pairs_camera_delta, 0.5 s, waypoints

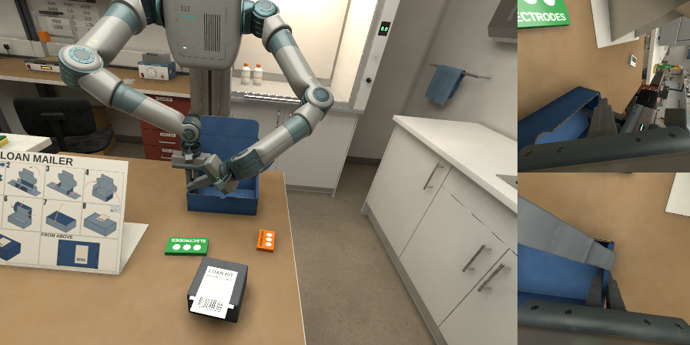R -250 78 948, -9 85 52, -100 -8 -5, 9. L -235 48 863, -79 28 54, -55 -71 -43, 0. Base. Camera 1388, 9 -85 -52

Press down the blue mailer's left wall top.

R: position x=-1 y=+13 z=+9 rotation rx=+0.1 ry=-0.7 rz=-0.4 grip=-2 | L: position x=+3 y=+26 z=+17 rotation rx=+0.3 ry=+0.5 rz=-1.1 grip=+2 | base forward=+0 left=+0 turn_left=+0.0
